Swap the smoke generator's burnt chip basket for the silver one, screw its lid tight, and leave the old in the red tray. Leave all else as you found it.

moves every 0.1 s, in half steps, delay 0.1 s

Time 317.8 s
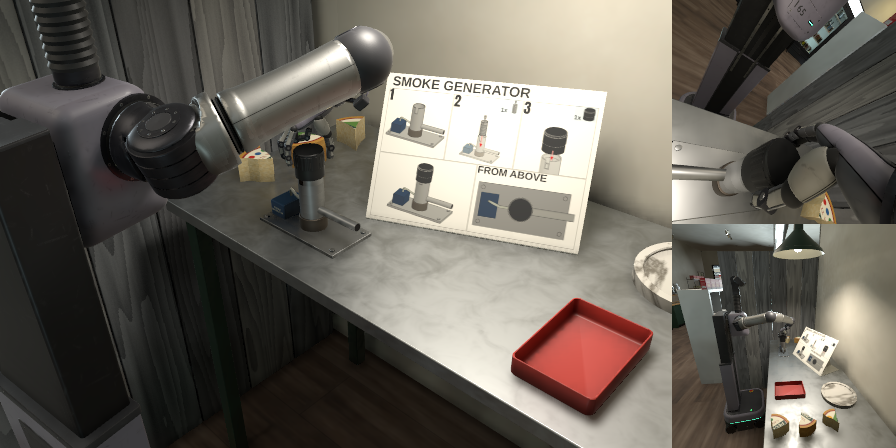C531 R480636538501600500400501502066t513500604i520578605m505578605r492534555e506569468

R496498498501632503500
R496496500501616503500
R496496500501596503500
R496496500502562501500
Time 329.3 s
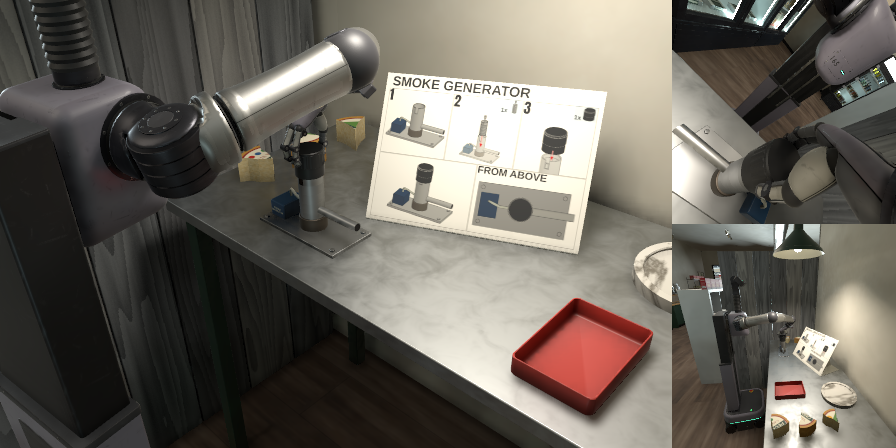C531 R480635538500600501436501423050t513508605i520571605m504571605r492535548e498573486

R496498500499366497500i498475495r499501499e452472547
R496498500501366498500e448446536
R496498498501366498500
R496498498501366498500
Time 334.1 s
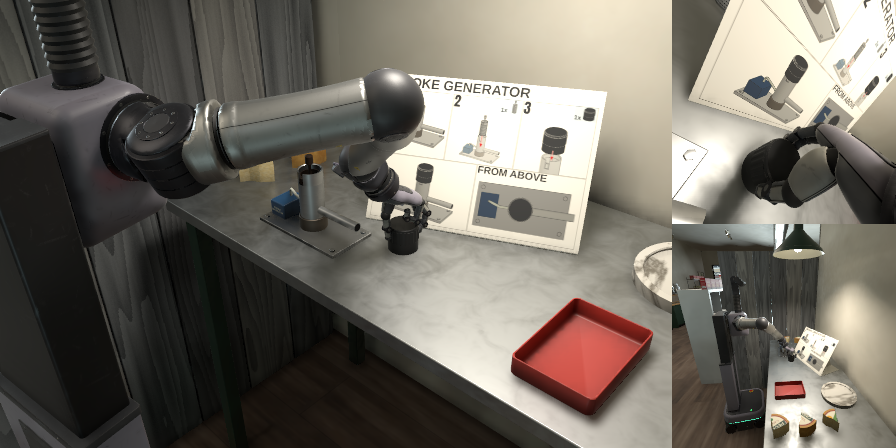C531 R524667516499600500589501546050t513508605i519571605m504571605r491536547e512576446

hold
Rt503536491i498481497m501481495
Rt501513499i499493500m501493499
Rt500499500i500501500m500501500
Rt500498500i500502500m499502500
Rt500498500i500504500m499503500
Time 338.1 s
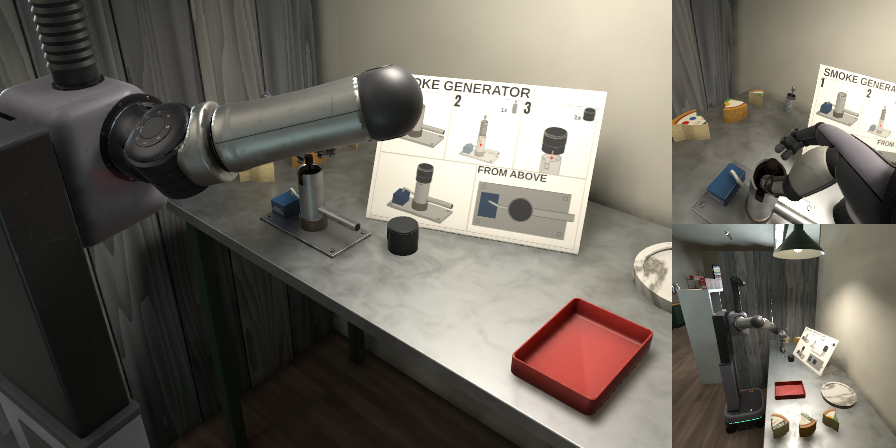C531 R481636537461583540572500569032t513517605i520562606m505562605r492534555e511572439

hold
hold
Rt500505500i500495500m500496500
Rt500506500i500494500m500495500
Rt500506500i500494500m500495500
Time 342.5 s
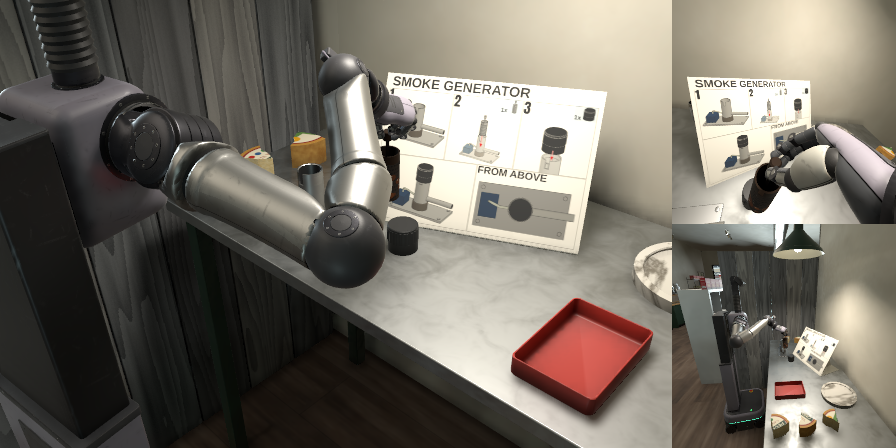C531 R520612500491583555599500516009t513528605i520550606m505550605r491536547e495603401

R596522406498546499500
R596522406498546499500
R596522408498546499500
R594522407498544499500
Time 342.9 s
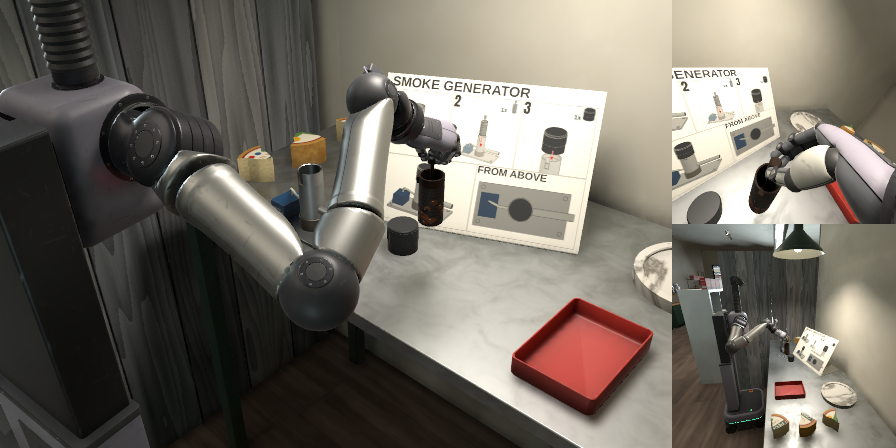C531 R537616484505583555600501490009t513528605i520550606m505550605r491536547e488612397

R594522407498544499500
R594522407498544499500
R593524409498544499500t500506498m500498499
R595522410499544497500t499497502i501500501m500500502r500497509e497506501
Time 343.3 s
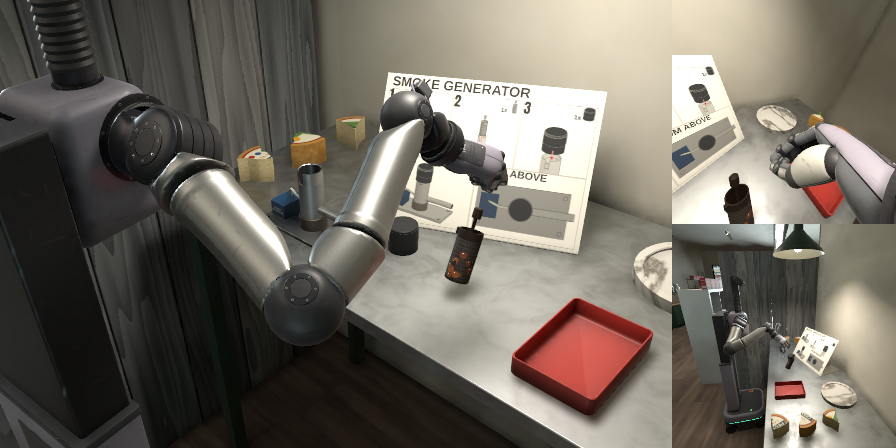C531 R554620468518584552594501466000t513537603i519544604m505545603r491536547e485614396

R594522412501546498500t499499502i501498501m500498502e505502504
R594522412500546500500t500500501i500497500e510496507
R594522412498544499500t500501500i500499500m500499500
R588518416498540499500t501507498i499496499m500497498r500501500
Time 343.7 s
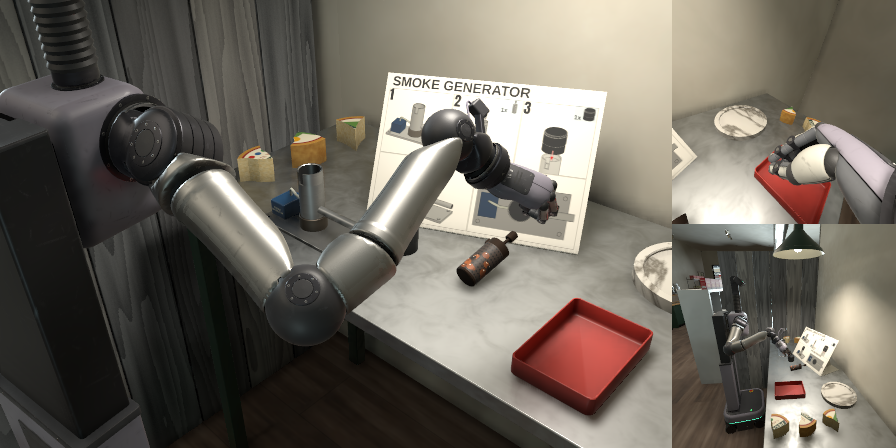C531 R571624453531583546582501443000t512535605i520543605m505544606r491533555e486613397

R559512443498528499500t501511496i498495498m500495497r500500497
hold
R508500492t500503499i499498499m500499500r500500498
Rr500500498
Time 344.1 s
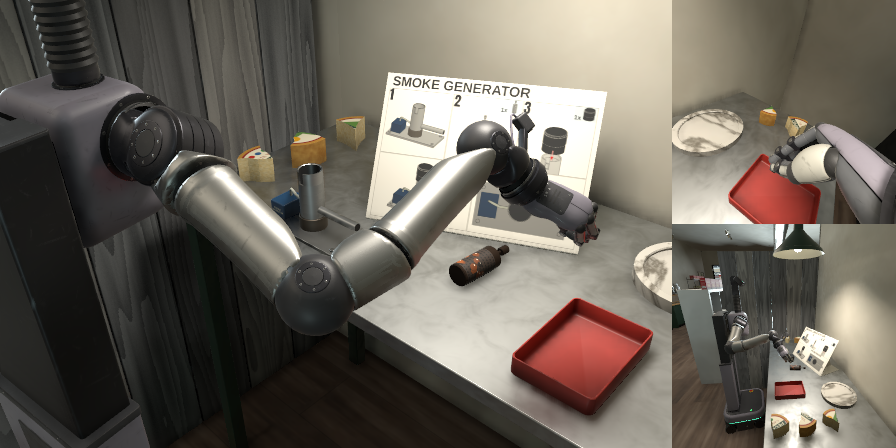C531 R578625446536584541575501433000t512538604i519543605m505543605r491534553e488611397

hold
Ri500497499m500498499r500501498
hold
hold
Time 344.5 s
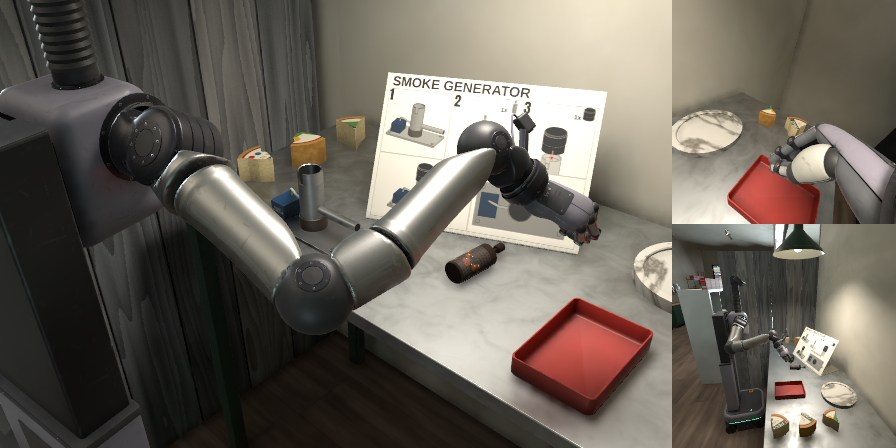C531 R579625445536584541574500433000t512537604i520543605m505544605r491535551e488611397

R496500505
R491506520496502505500t500499500i500502500m500503500r500500501
R483516540489506511500t500482502i502516502m501518502r500499503
R475526570481510518500t500466501i501532501m501530501r500499504
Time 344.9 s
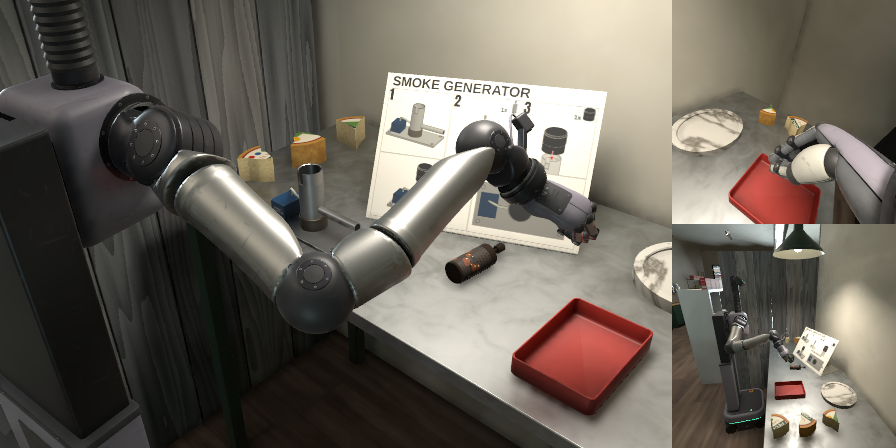C531 R577627448535585539574501432002t512533605i521547606m505549606r491534552e490609398

R464536594475512524500t500465500i501533500m500530500r500499504
R459544606470514529500t500476498i498522498m499521498
R456548609469516532500i498510498
R456550607468518534500
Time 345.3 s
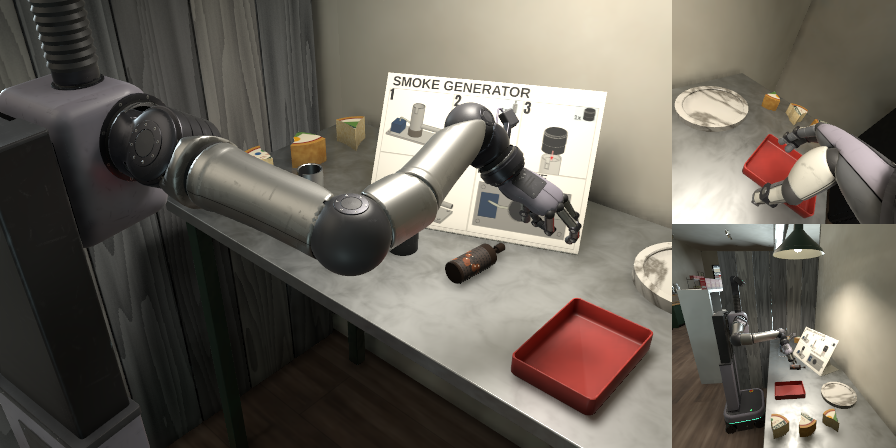C531 R571634464523595523569501427067t512500605i520579606m505580605r491533555e502588408

R457550610468520534500
R456554614471516533500
R456558614475512533500
R460562605478506532500
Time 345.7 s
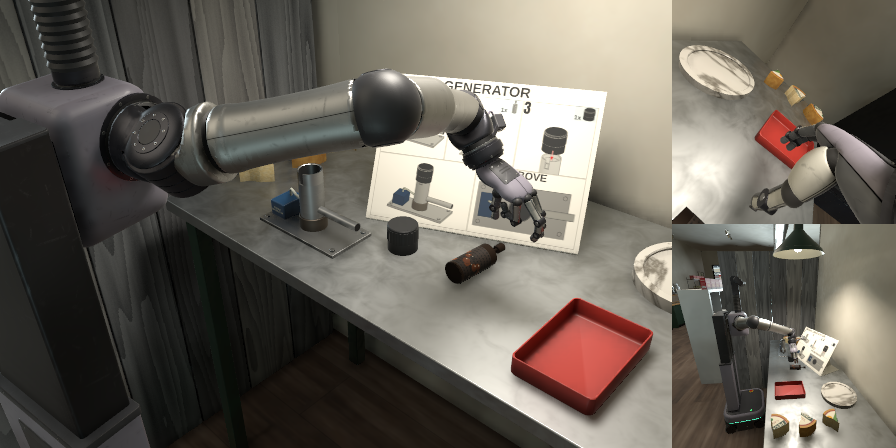C531 R564644481506600503560499420070t512498604i520581605m505581605r491533555e510570439

R463562593480502531500
R469552574485500526500
R475540554488500519500
R484522532493500510500
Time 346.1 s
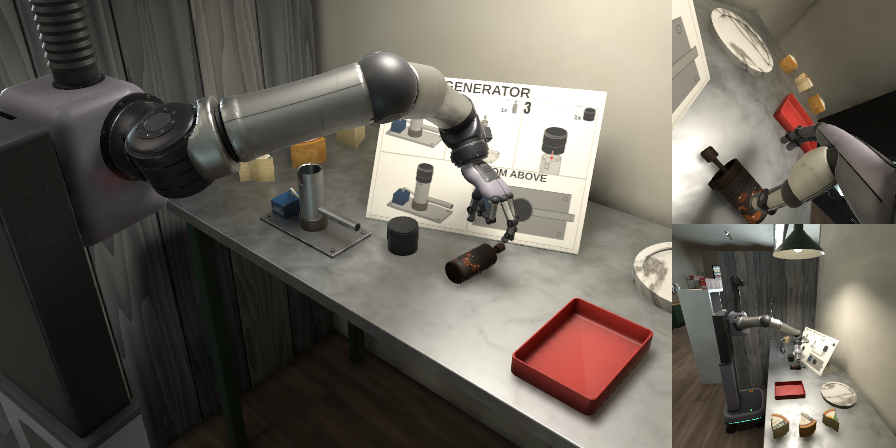C531 R558653494490599493559500419070t512498604i520581605m505581605r491533555e510575460

R490512518
R495504507499500502500
hold
hold
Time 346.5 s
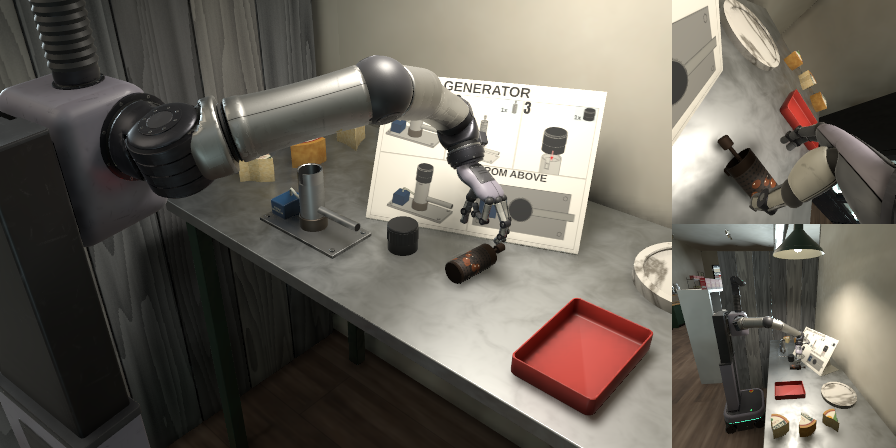C531 R557655497488599491559500419070t512498604i520581605m505581605r491533555e510577463

hold
R498510499501498498500
R500522500504498495500
R502532501505498493500
R501536503505500493500
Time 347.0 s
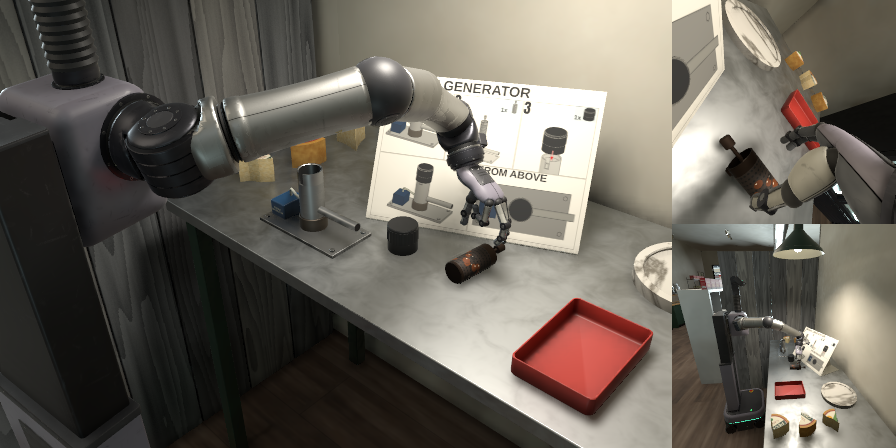C531 R557657497489599492560500420070t512498604i520581605m505581605r491533555e510578463

R501536503505500493500
R501536503505500493500
R501536503506500492500
R501536503506500492500
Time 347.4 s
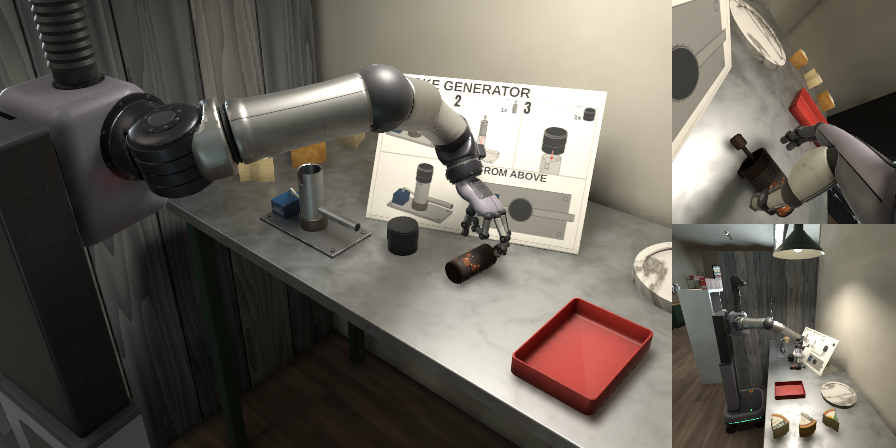C531 R558664497493600495560500420070t512498604i520581605m505581605r491533555e510581464

R501536503505498493500
R501532503505498493500
R499522502
R499510502
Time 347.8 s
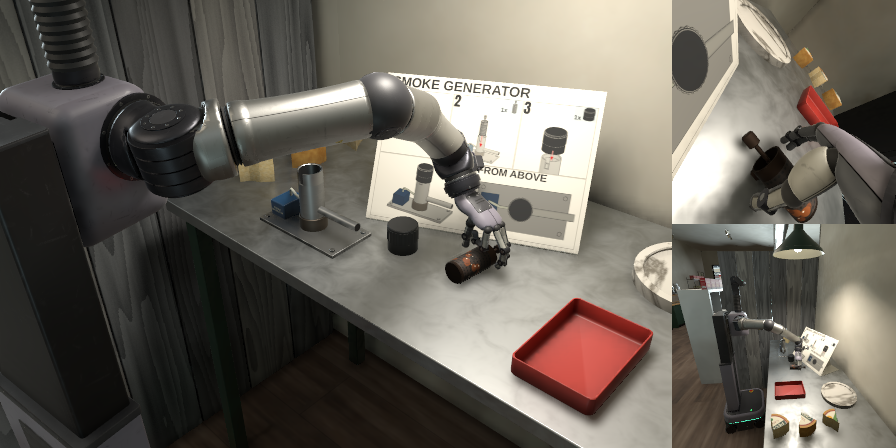C531 R559670498497600498561500421070t512498604i520581605m505581605r491533555e510584465

hold
Rt500505500i500495500m500495500
Rt500506500i500494500
Rt500506500i500494500m500495500
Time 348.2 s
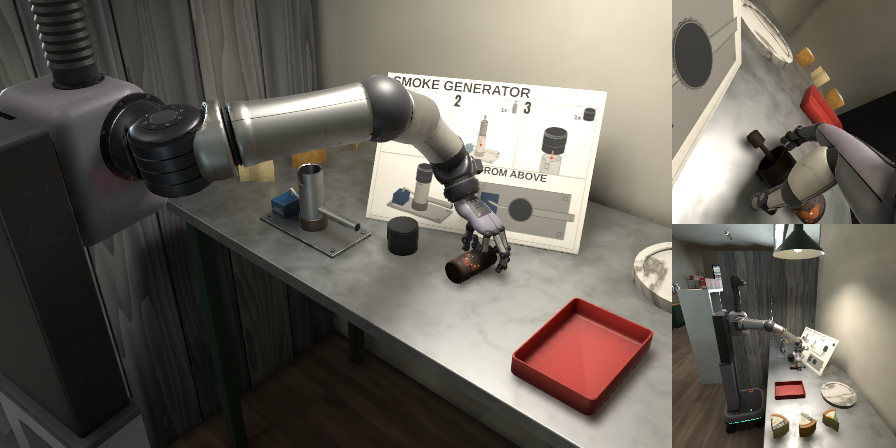C531 R559671498498600498561500421065t512500604i520578605m505578605r491533555e510585465

Rt500506500i500494500m500495500
Rt500506500i500494500m500495500
Rt500505500i500495500m500495500
Rt500505500i500495500m500495500
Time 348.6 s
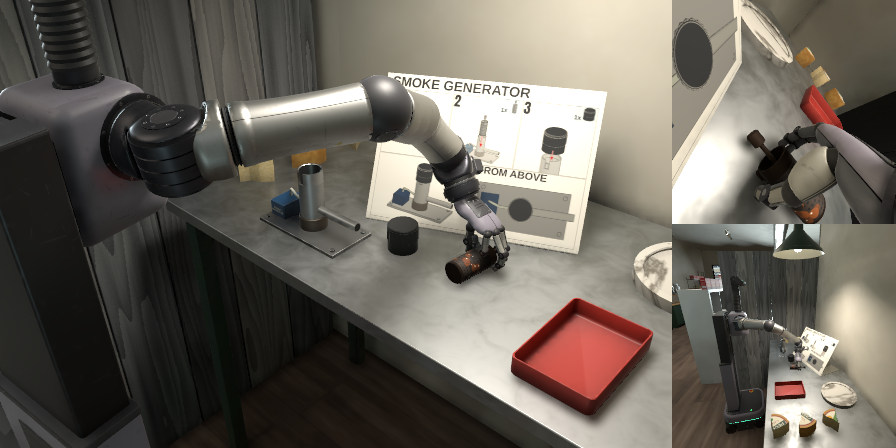C531 R559671498497600498561500421051t512507604i520570605m505572605r491533555e510585465

Rt500505500i500495500m500495500
Rt500505500i500495500m500495500
Rt500504500i500495500m500495500
Rt500504500i500495500m500495500
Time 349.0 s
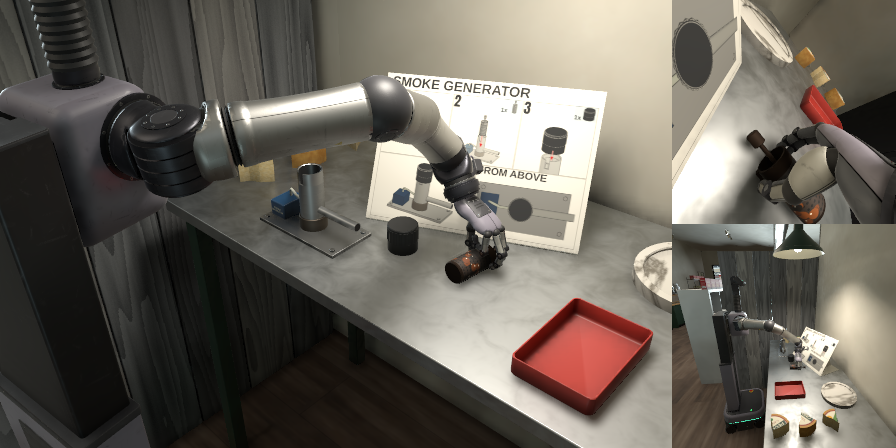C531 R559671498497600498561500421040t512513604i520565605m505566605r491533555e510585465

Rt500499500i500501500m500495500
Rt500504500i500499500m500499500
Rt501513498i499494499m500496499r500501498
Rt502522495i499489498m500492497r500500497
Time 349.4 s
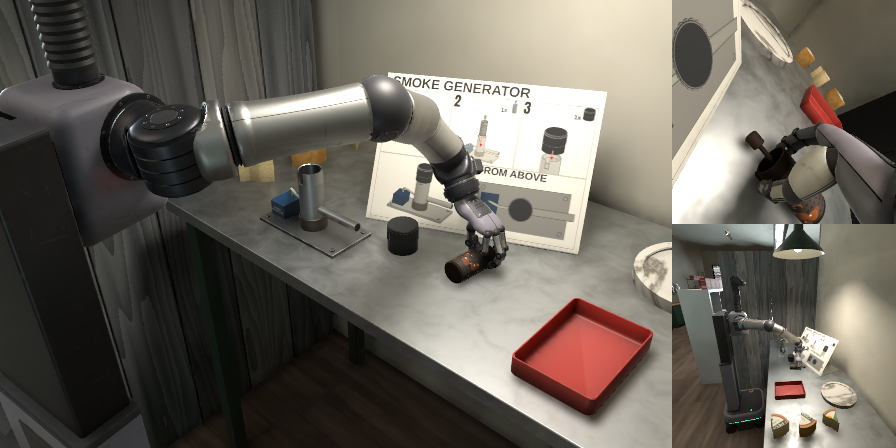C531 R559671498497600498561500421039t512513605i520564605m505564605r491533555e510585465

Rt502523495i499489498m500490497
Rt502523494i499487497m500488496r500500498
Rr500500498
Rm500488497r500500498
Rr500500498
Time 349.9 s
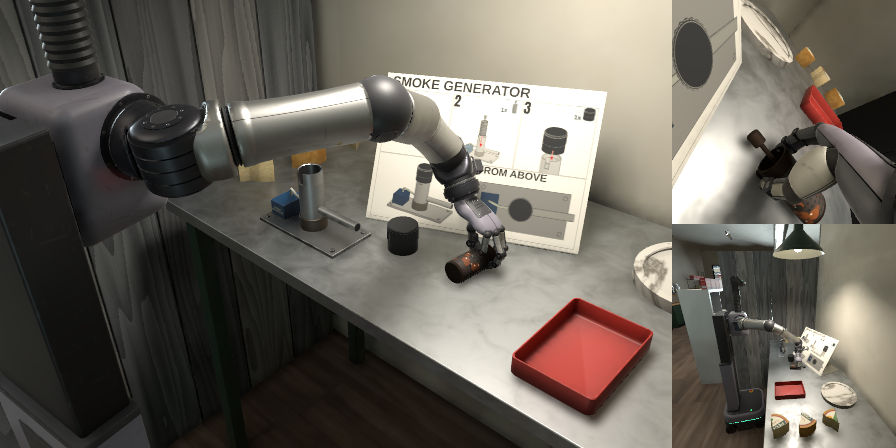C531 R559671498497600498561500421035t513515604i520563605m505563605r491534551e510585465

hold
Rr500501498
hold
R496488498502500496500
R493472495507498490500r500501498
R489452491514496482500
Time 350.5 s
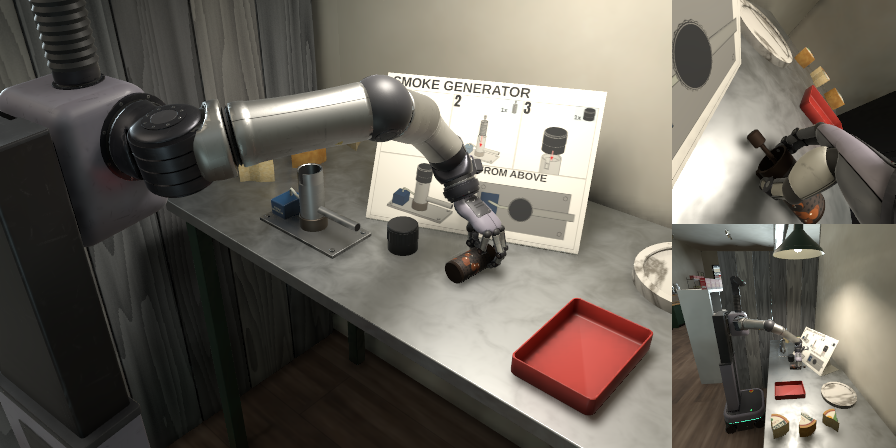C531 R559670498499600499561500421035t513515604i520563605m506563605r491535548e510583464

R485436489519494476500
R484426482523494473500e505448413
R484424476524494469500
R491430466527494468500
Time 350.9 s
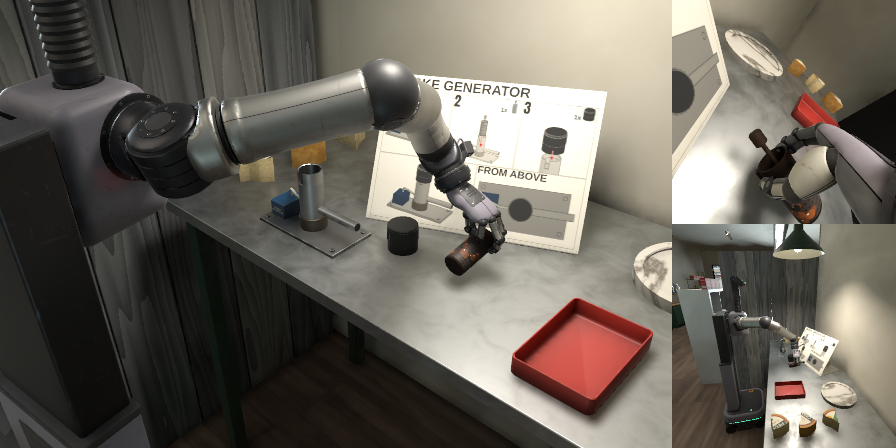C531 R557659495514598512564500423035t513515604i520563605m506563605r491536547e511574451

R497440455528492466500
R504452445529492467500
R509462434530492465500
R512470431529492467500
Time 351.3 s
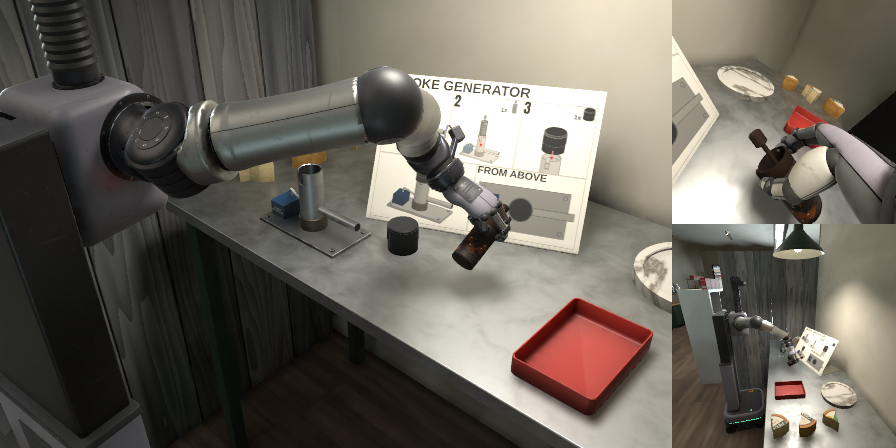C531 R559649487532590529567500426035t513515604i520563605m506563605r491536547e510573430

R512474431529492469500
R511478437528492471500e432648354
R513480438530492469500e406680369
R517482429531492468500e385674392
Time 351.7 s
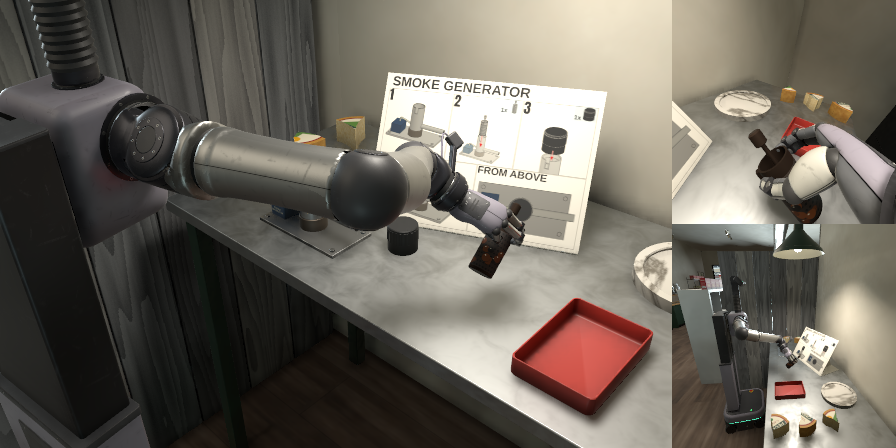C531 R562645477544577546571501430035t513515604i520563605m506563605r491536547e500594405

R520480417532494466500
R521482411532494466500
R519484410532494466500
R520488408532494466500
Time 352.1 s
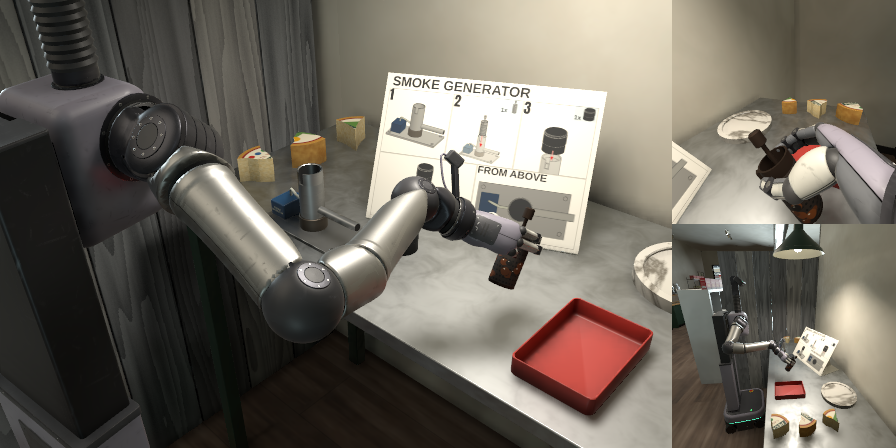C531 R566642464555557561574501433035t513515604i520563605m506563605r491536547e480614392

R520490402533494468500
R521494396533492468500
R520498391535492469500
R518502390535492469500
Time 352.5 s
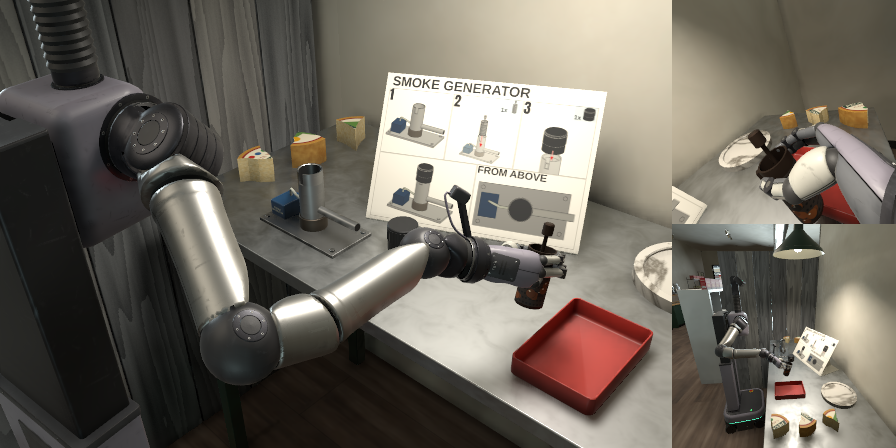C531 R570640447560533573577500436035t512515604i520563605m506563605r491536547e464622388

R517504394534492471500
R514506401531492474500
R511506422524494480500
R508506445519496486500
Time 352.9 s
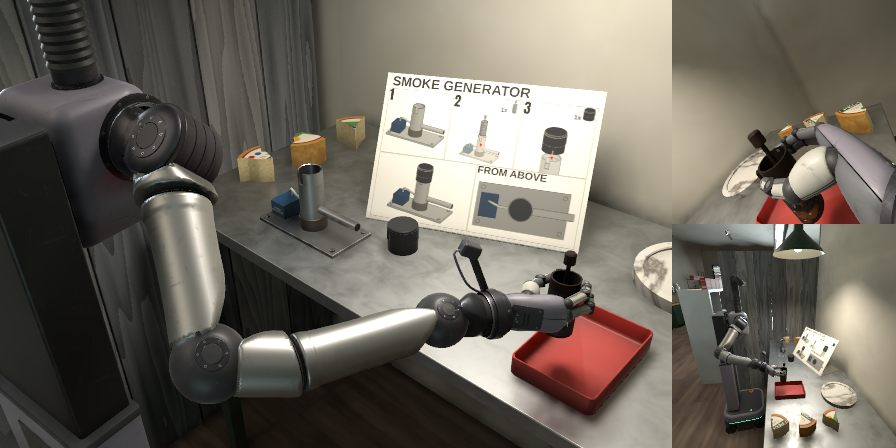C531 R573640430560510579580500440035t512515604i520563605m506563605r491536547e456631392

R505502467513498490500
R503500484
R501498494
hold
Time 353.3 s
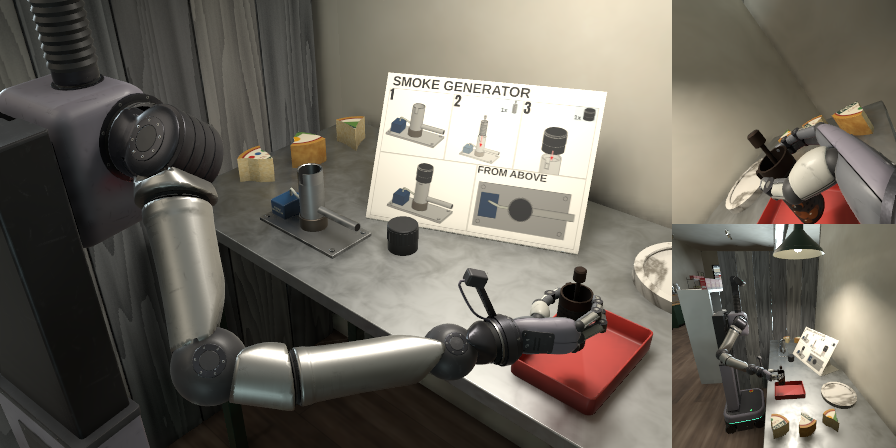C531 R574641426559503580580500441035t512515604i520563605m506563605r491536547e456633394

hold
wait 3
R499498506i499488498m499488496r500501500
hold
hold
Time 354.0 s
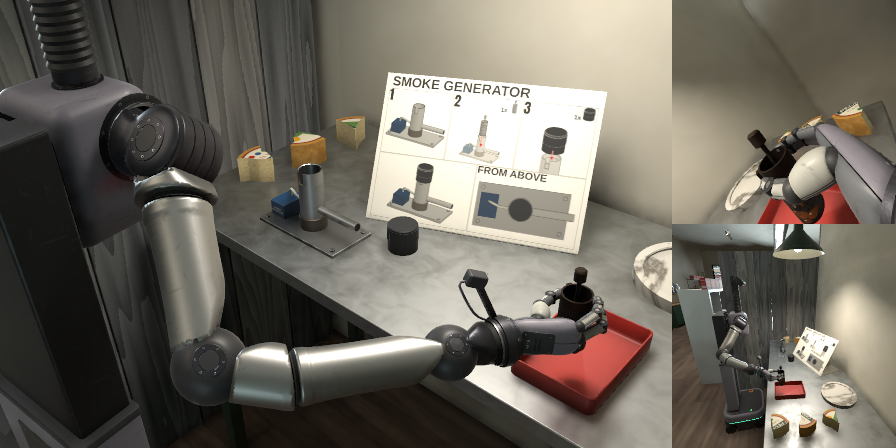C531 R574641426560503580580500440035t512515604i520563605m505563605r491536547e456633394

hold
R499502502
R501516503499500502500
R502534505496500505500
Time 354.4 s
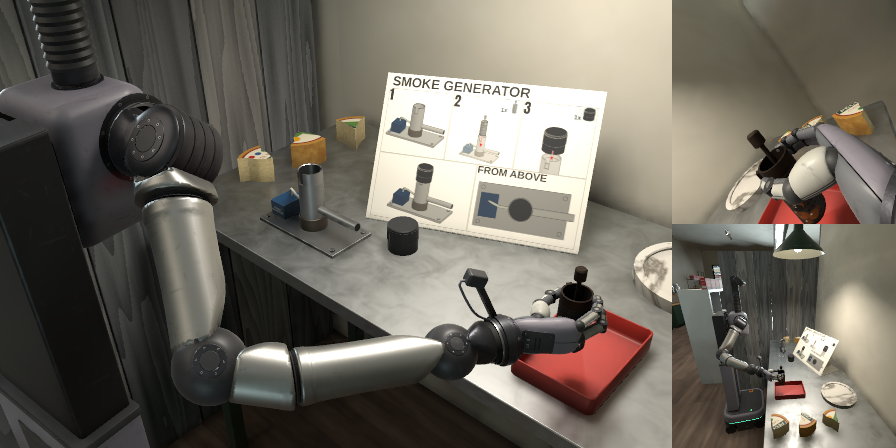C531 R574641426560503580580500440035t512515604i520563605m505563605r491536547e456634394

R504550506495500507500e509508508
R502558505e511508511
R501554503e511508511
R499544502e509508510
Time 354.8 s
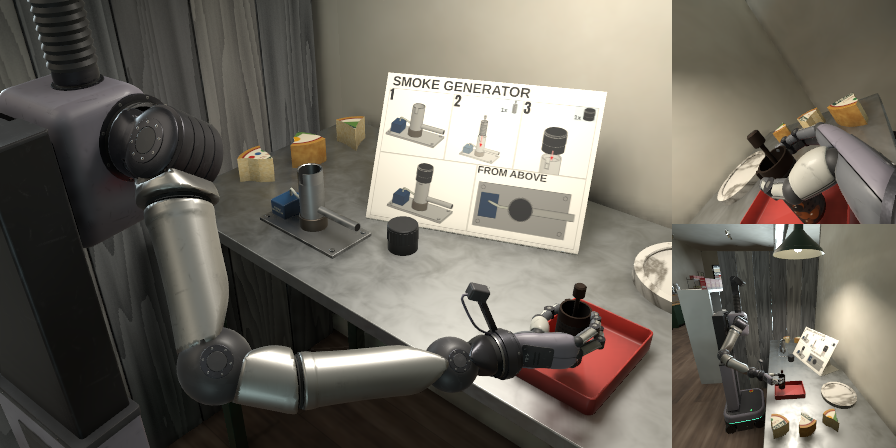C531 R575650426559507580580501441035t512515604i520563605m505563605r491536547e458635396

R499534502
R499526502
R498516504
hold
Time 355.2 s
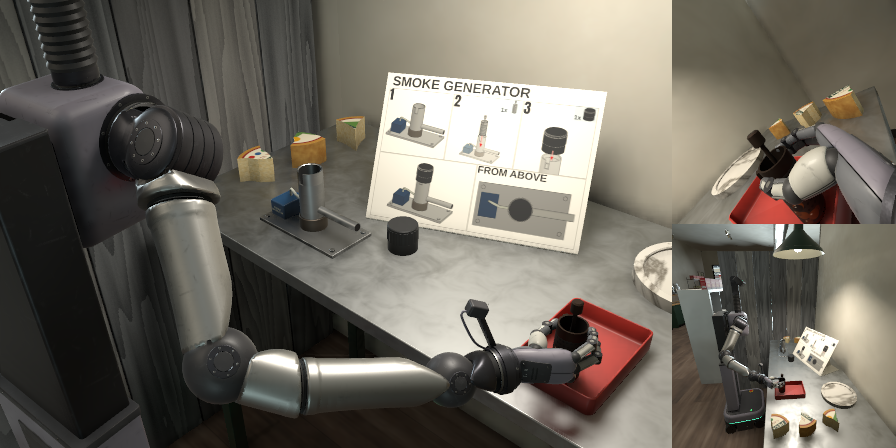C531 R575656426559507580580501440035t512515604i520563605m505563605r491536547e458637397

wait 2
R499498502t502517496i499491498m500491497
Rt501506499i500497499m500497499
Rt500499500i500501500m500501500
R499498502t500498500i500502500m500502500
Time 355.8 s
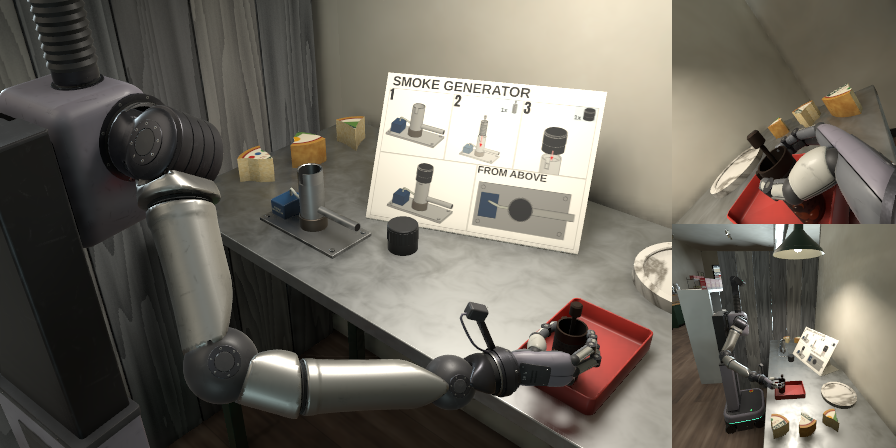C531 R575656426559507580580501440037t512514604i520563605m505563605r491536547e458637398

Rt500498500i500503500m500503500
Rt500497500i500504500m500504500
Rt500489500i500511500m500511500r500499504
Rt500486500i500515500m500514500r500498505
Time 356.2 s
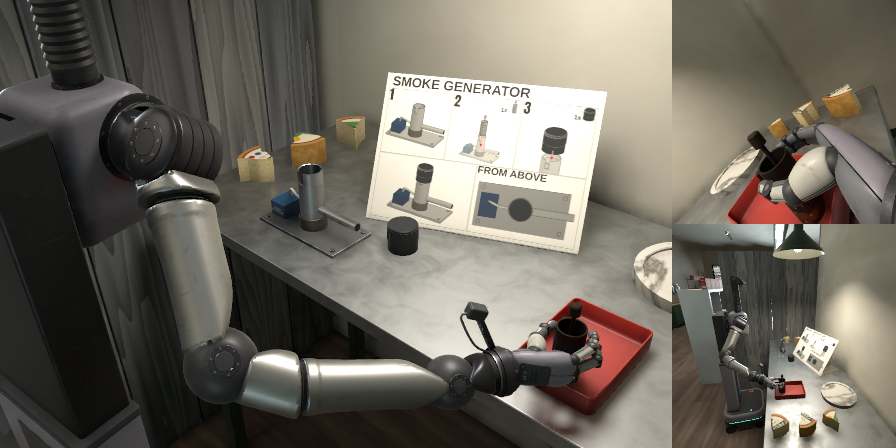C531 R575656426559507580580501440044t512510604i520567605m505567605r491536547e458637398

Rr500498506
Rm500506500r500499504
Rr500499503
hold
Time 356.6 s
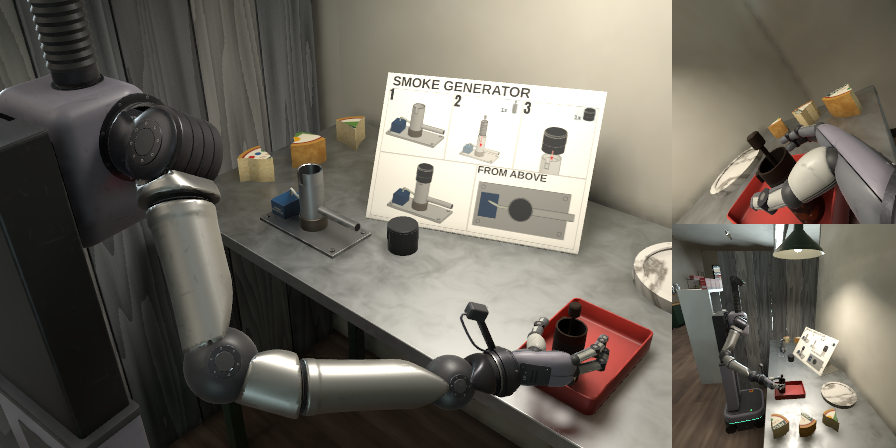C531 R575656426559507580580501440071t512497604i520581605m505580605r491534554e458637398

R499496502r500500501
R497478497497500503500
R492454492493500506500
R487426486490500509500
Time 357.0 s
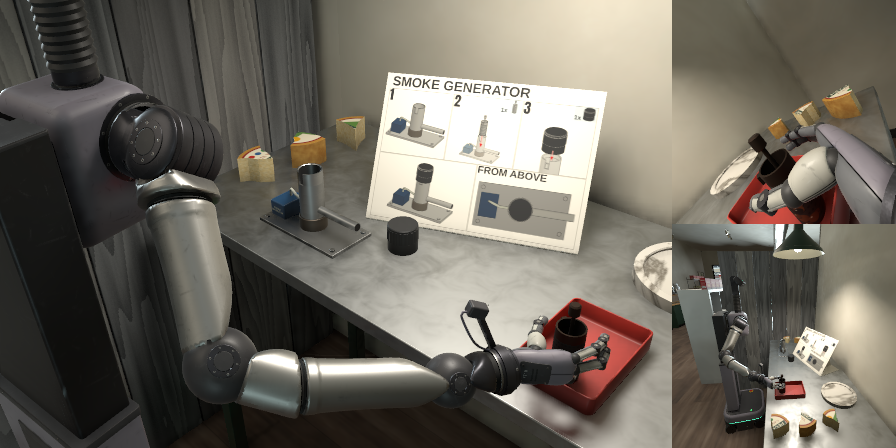C531 R574653426559509580580501440071t512497604i520581605m505581605r491534555e458635395

R482408486487500510500
R475400498483498510500
R466402518479496513500
R455418550476490516500
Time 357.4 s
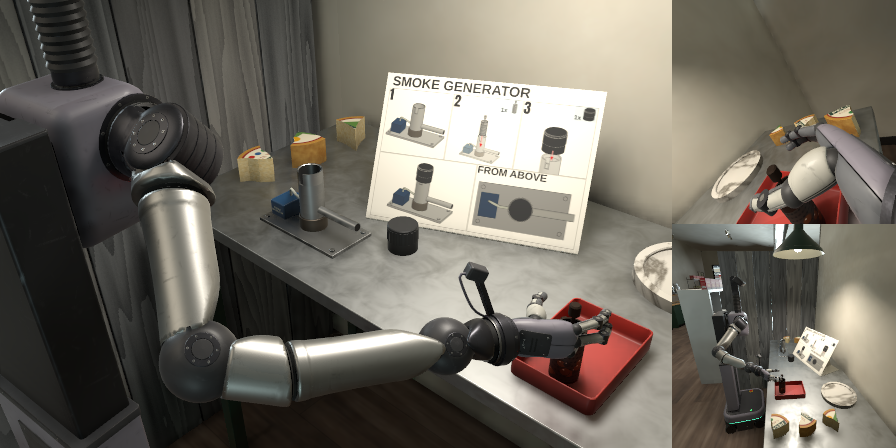C531 R571638424558520579580501441071t512497604i520581605m505581605r491534555e455621385

R444438580475486518500t501506500i500495500m500496500e495412461
R437456601473482517500t501513500i500487500m500488500e503426473
R436468610473482517500t500513500i500487500m500488500e512440483
R434474613471482516500t500513500i500488500m500488500e523442488
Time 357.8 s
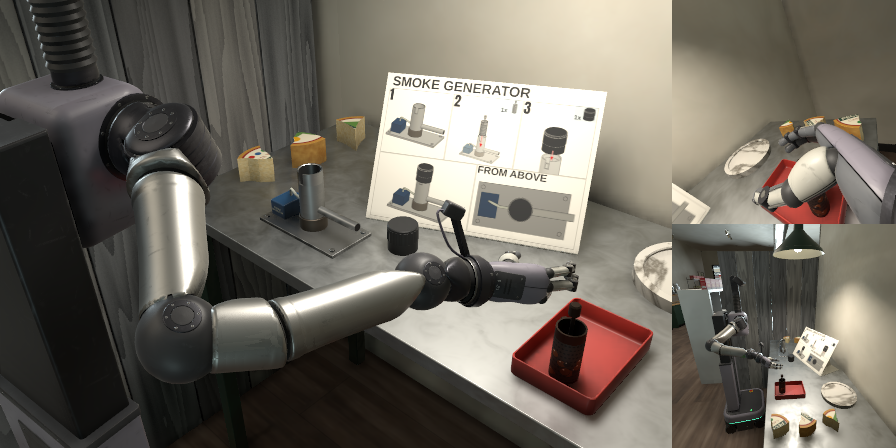C531 R561630438549537579585501448050t513508604i520570605m505571605r491534555e455608380

R436476614471482516500t500503500i500499500m500499500e534446493
R435476616472480514500t501509499i499496500m500496499r500500499e546450500
R435476616472480514500t500503500i500496500m500495500r500500501e553456503
R433474615470482513500t500503500i500495500m500495500
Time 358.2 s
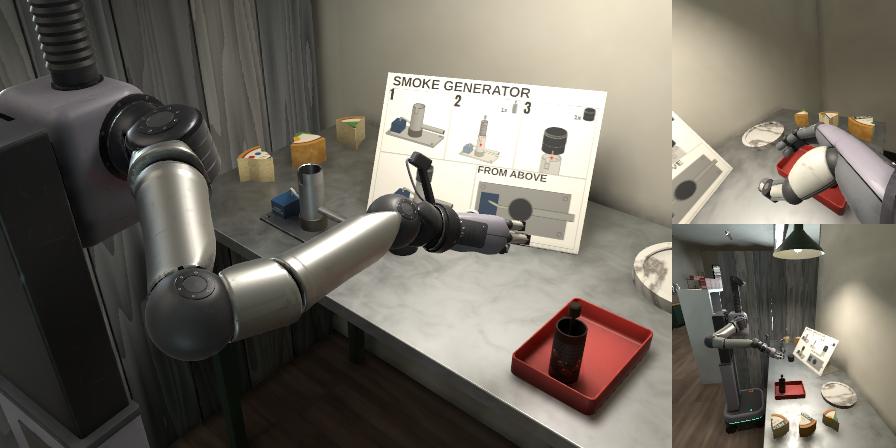C531 R549626457536553576590500457036t513516604i520564605m505565605r491534555e461600379

R433474615470482513500t500501500i500499500m500499500r500500501
R433476615471482512500t500511498i499495499m500495498r500500498
R435476616471482512500t500503500i500498500m500498500r500500499
R435476616470482509500t500510498i500494499m500494499r500500498
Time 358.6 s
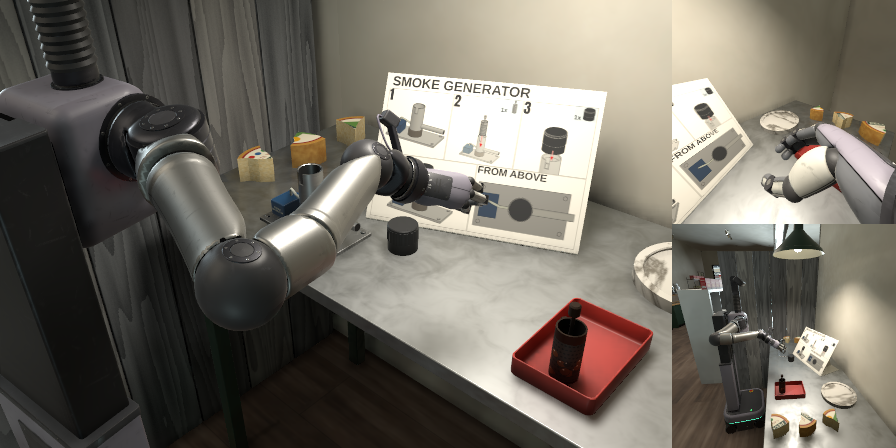C531 R538623476525568569594500466025t513522603i519560605m505560604r491534554e476594384

R433476615470482509500t500495501i501502500m500501501r500500501
R436476610471482507500
R441478603473484508500m500503501
R452482582478486506500
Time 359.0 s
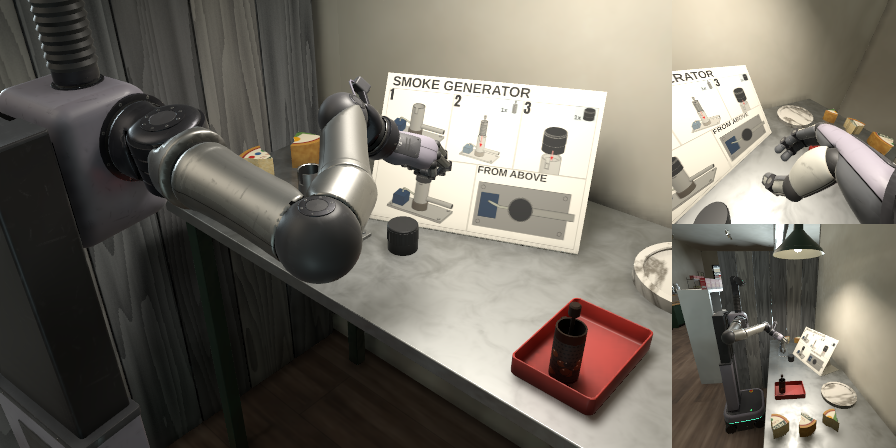C531 R527619494515580558597500476030t513518604i520561605m505561605r491534555e495590399

R466486559483490504500
R478492536
R487494521
R493496510497498501500
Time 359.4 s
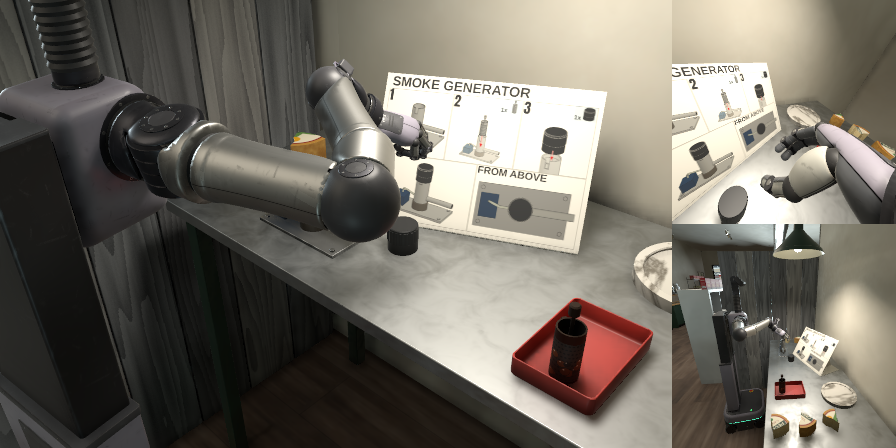C531 R522618502511584553598500480031t513517604i520561605m505561605r491534555e502587408

hold
hold
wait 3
R498500499
hold
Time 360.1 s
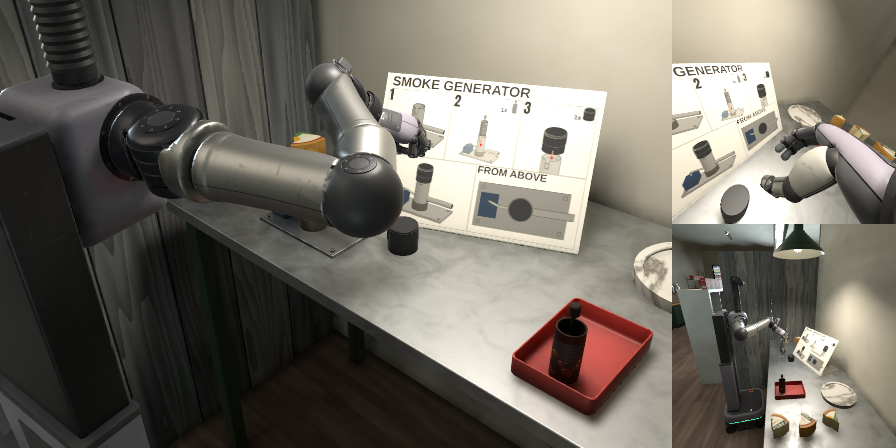C531 R522618502510585552598500481031t513517604i520561605m505561605r491534555e502587409

hold
hold
B500500501
B503501507
B508503519
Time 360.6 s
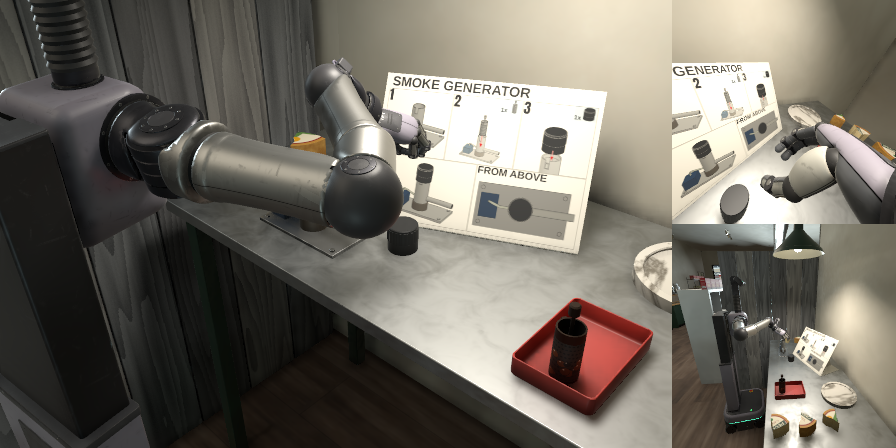C531 R522618502510585552598500481031t513517604i520561605m505561605r491534555e503587410

R498500504 B513505533
B517507546
B522508557
B525510566
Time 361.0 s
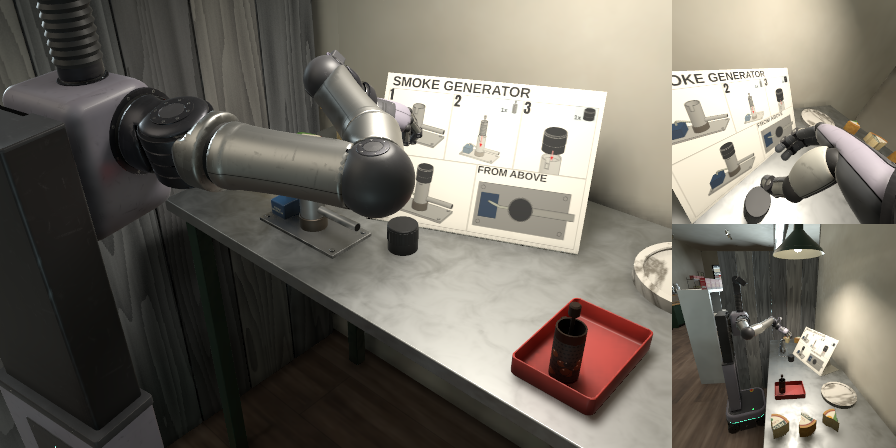C531 R518618521504585553600500492031t513517604i520561605m505561605r491534555e510587431

B527511572
B528512574
B528512575
B527511573
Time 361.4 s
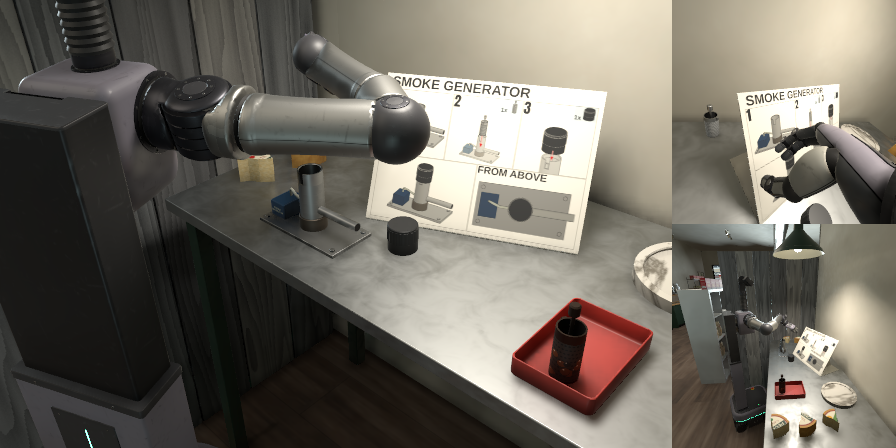C531 R504618557493585553599500513031t513517604i520561605m505561605r491534555e516587468

B525510567
B522509559
B519508549
B514505537
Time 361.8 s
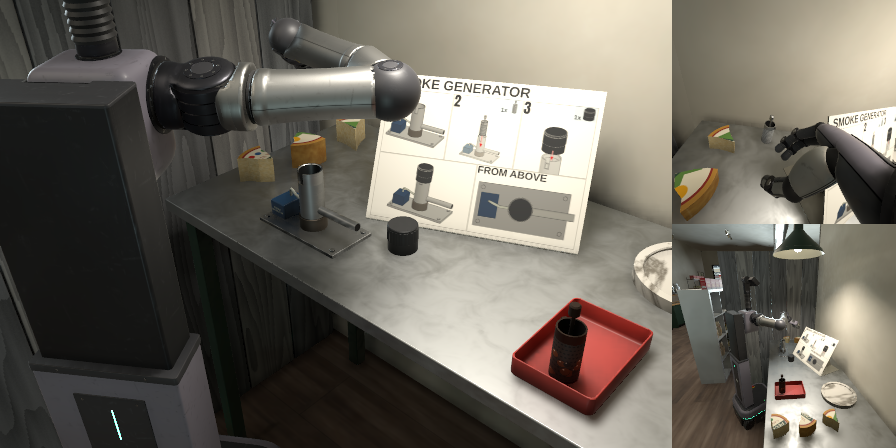C531 R486618587483585550595500532031t513517604i520561605m505561605r491534555e515587498

B509503523
B504501510
hold
hold
